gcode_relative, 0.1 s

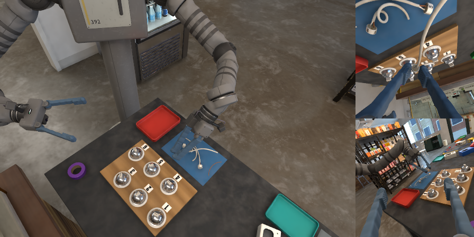R 497 -132 180, 24 97 -7, 94 -25 -25, 124. L 636 182 91, 27 -61 -75, 95 1 33, 16. Camera 1002 81 756, -61 16 -78, 21 98 4

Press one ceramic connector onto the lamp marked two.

T2 G91 G1 X5.5 Y-16.4 Z1.6 A7.3 B-4.2 C-3.9 S8.5
